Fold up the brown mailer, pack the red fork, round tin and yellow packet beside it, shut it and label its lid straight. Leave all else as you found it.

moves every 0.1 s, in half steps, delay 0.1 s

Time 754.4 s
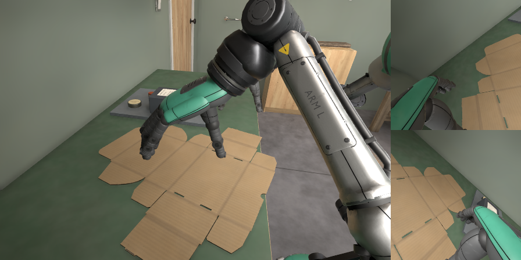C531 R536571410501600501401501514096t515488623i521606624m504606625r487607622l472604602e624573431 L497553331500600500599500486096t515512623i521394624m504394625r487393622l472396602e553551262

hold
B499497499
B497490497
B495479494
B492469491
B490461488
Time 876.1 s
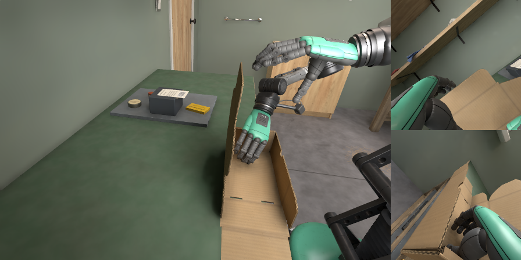C531 R542602389469595504479497402029t515525625i521568626m504570625r487570621l473572609e624549464 L545536370443581514579559481096t515512623i521394624m504394625r487393622l472398604e599532275

Ri501508501
hold
R502538504i502509501 L487502500500498500500
R502536504 L466498500501494502500
R502534504 L445498502501492506500
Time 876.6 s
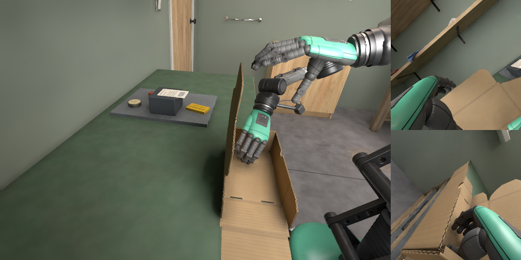C531 R542602389469595504479497402029t515525624i521569625m504570625r487570621l473572609e624549464 L544535370442581513579559482096t515512623i521394624m504394625r487393622l472398604e599532275

Rt507500501 L423502504502492508500
R504532503 L413512507501492511500e486502521
Rt506499501 L421526510503496514500e491506518
Ri501508502 L437540508504498516500
L455546505502500517500
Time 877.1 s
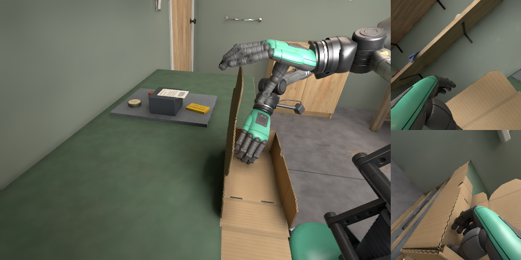C531 R542602390469595504479497402029t515525624i521570625m504570625r487570621l473572609e624549464 L527537371435575510574566488096t515512623i521394624m504394625r487393622l472398604e596533280

L468544503502500521500
L477532503505500531500
L488522502509500538500
Rt507498500i501509502 L500514500508500541500e518526500
L514512497505500540500l500498499
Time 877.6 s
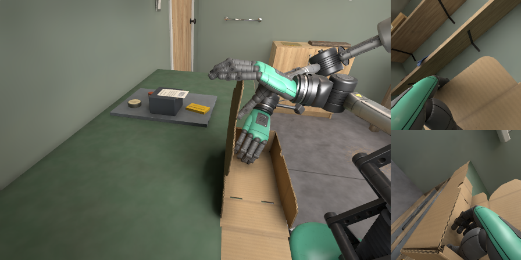C531 R542602389469595504479497402029t515525625i521569625m504570625r487570621l473572609e624549464 L520545373417554513553584492096t515512623i521394624m504394625r487393622l472398604e599541282

L529522494505502531500l499497499
L537534494504502521500
Ri501510501 L539546493503500510500l500499500
L535560493
Ri501511501 L524572494502500499500l500503502
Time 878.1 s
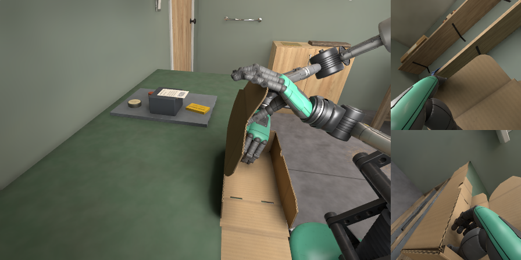C531 R542602389468595503480496402030t515524624i521568625m504570625r487570621l473572609e624549464 L530548371407534515533594494096t515513623i521392623m504394625r487393622l472392600e605546280

L513570495l500502501e513516502
L509556495501498497500i500503501l500502502
L506548495502500495500l500503502
L506540495500500491500i500501500
L503534494499500489500i500499500
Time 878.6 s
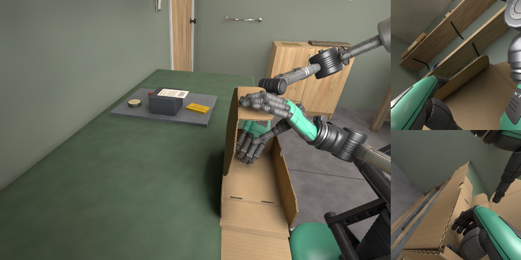C531 R542602389469595504479497402030t515524624i521569625m504570625r487570621l473572609e624549464 L535562370408536515535593494096t515513623i521394624m504393625r487393622l472395602e608550280

L502534495499498489500i500502501
Rt507498501 L502538495499498489500m500505501r500502500
Ri501511502 L500542496499500489500i499508503m500508502r500505501
L498544496499500489500i499511504m500511503r500507502
L495544496498498488500i499514505m500515504r501510503l500499499
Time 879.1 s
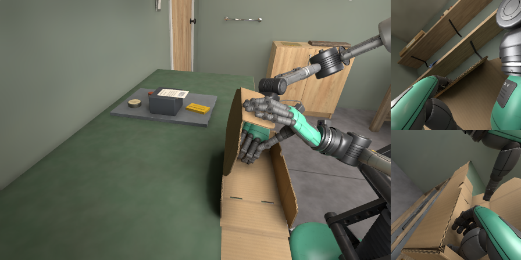C531 R542602389468595504480497402029t515525624i521569625m504570625r487570621l473572609e624549464 L538566370409538515538592493096t515513623i521385620m504383622r487386619l472397603e610552279

L494540497i499517506m500518504r501512504
R501532502t508497501i502510502 L489536497i500519507m500521505r501514504
Li500520507m500523505r501514504
Li500521507m500525505r500513503
Li500520506m500525504r500511503
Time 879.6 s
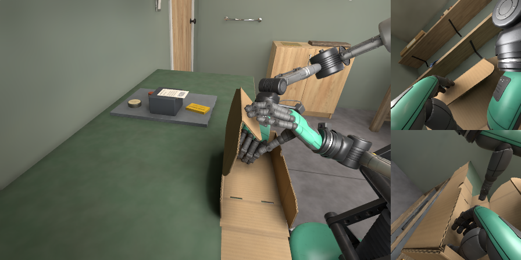C531 R542602389468595503480497402029t515525624i521569626m504570625r487570621l473572609e624549464 L539567370409538515538592494096t515513623i521389622m504385623r488392621l472399604e611553280

Rt508496501 L490508498500500491500m500513501r500497500
Ri501511501 Li500502500m500506500r500493499
Rt507496501 L492504497i500497499m500501500r500493498
Li500494498m500498500
Li500490498m500496500
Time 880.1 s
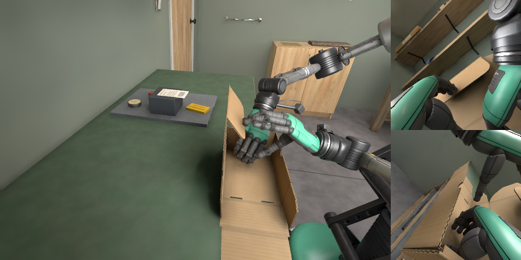C531 R542602389469595504479497402030t515525624i521570626m504570625r487570621l473572609e624549464 L538571369411543514543590493092t515512623i521405627m504405627r488394622l472399604e611553279

Li500490498m499495500
Lm499494499
Lm499495499
Lm500496499
Rt506495500i501509501 Lm500497499
